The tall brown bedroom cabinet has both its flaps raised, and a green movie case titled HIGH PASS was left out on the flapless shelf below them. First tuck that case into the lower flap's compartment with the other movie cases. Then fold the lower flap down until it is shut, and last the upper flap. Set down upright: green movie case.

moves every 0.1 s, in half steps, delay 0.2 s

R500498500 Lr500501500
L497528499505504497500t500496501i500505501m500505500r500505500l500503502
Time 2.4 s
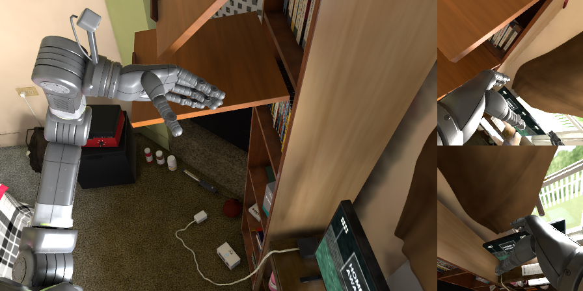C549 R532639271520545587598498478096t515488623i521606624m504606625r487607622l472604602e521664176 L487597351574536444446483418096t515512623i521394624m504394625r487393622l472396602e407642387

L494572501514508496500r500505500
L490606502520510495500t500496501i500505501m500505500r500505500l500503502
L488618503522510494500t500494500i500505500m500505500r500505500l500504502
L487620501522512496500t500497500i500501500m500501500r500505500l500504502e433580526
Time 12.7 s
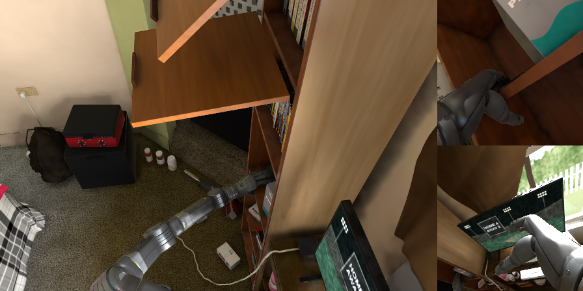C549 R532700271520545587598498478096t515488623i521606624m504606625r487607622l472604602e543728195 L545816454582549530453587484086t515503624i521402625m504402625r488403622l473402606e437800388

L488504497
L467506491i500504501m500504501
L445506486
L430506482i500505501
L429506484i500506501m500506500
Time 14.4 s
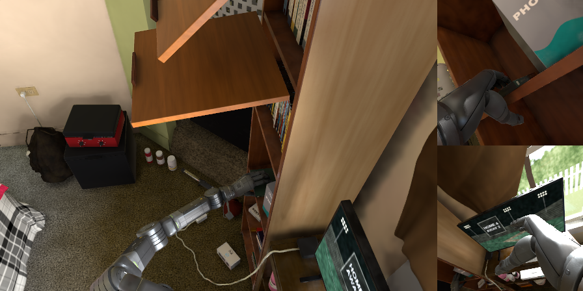C549 R532700271520545587598498478096t515488623i521606624m504606625r487607622l472604602e543728195 L543814452582550529453587483082t515503624i521406626m504406625r488403621l473402606e430802389

L490512498
L480506496i500502501
L465504492i500504501m500504500
L448504487
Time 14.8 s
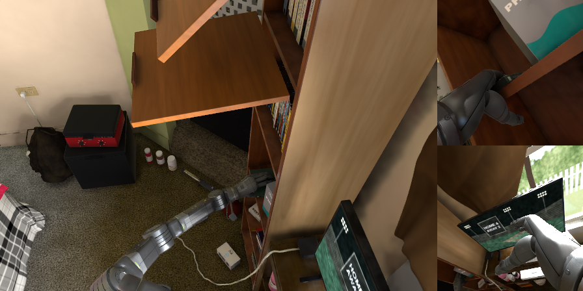C549 R532700271520545587598498478096t515488623i521606624m504606625r487607622l472604602e543728195 L545816452582549529454587484087t515503624i521401624m504401625r488402621l473402606e436802387

L433504483i499505501m500505500
L428504482m500505501
L435504484i499506501m500506501
L453506489i500506501r500502501
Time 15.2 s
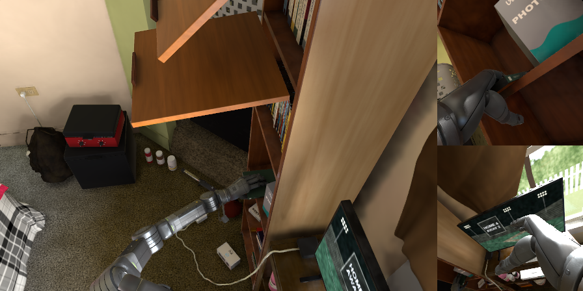C549 R532700271520545587598498478096t515488623i521606624m504606625r487607622l472604602e543728195 L535816450582549530454587484087t515503624i521401625m504401625r488402621l473402606e425805387

L474506492m500506500
L488496497i500506501m500506500r500501500
L495478498i500507501m500507500
L495472498
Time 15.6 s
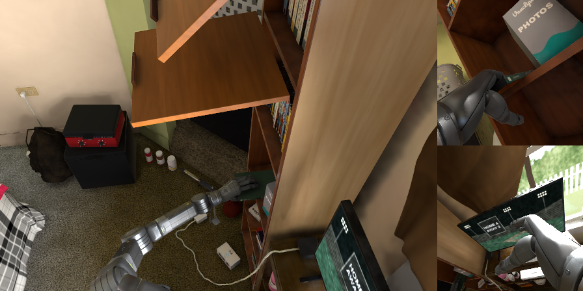C549 R532700271520545587598498478096t515488623i521606624m504606625r487607622l472604602e543728195 L527816448582549530454587484086t515503624i521402625m504402625r487403622l473402606e415806386

L497478497
L497490497i500497500m500497500r500499500
Li500496499m500496500
Li500496499m500496500
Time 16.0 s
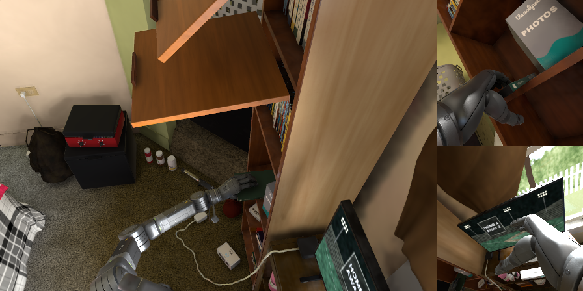C549 R532700272520545587598498478096t515488623i521606624m504606625r487607622l472604602e543728195 L527813448582550529453587483080t515503624i521408626m504408625r488404622l473402606e413804387

hold
Li500499500
hold
L497498499
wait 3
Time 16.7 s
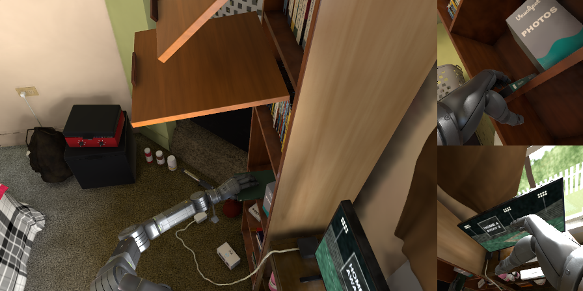C549 R532700271520545587598498478096t515488623i521606624m504606625r487607622l472604602e543728195 L527813448582550529453587483084t515503624i521404625m504404625r487403622l473402606e412804387

L501496493506490495500t500494500i500506500m500505500r500505500l500504502
L501494488513480490500
L502496481517474488500t500494500i500506500m500505500r500505500l500504502
L500494487517472488500t500494500i500506500m500505500r500505500l500504502
L502496486517472488500t500495500i500506500m500505500r500505500l500504502
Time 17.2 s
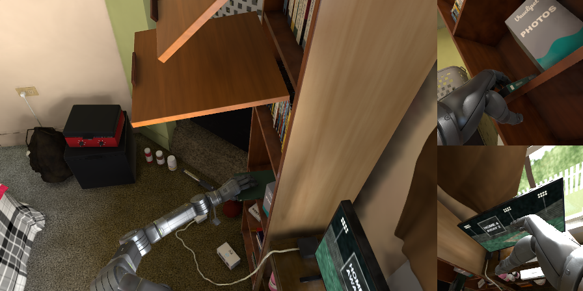C549 R532700272520545587598498478096t515488623i521606624m504606625r487607622l472604602e543728195 L527812447581546536457589484075t515498624i521408625m504408625r488407622l473405607e414809383

L500496487517472488500t500495500i500506500m500505500r500505500l500505501
L502496486517472488500t500495500i500506500m500505500r500505500l500505500
L502496486515472489500t500495500i500505500m500505500r500505500l500505500
L502496486515472489500t500495500i500505500m500505500r500505500l500505500
